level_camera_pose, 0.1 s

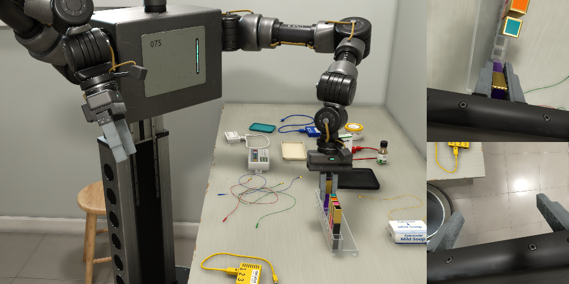R -177 378 851, 33 90 -28, 3 -30 -95, 110. L 299 633 1120, 0 98 -19, -100 0 2, 15. Camera 1500, 0 39 92, 100 1 0
R456595463533590472503470405110 L575658530500598481400500502015

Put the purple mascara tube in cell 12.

R456595463533590472502470405110 L574649530500598481400500502000
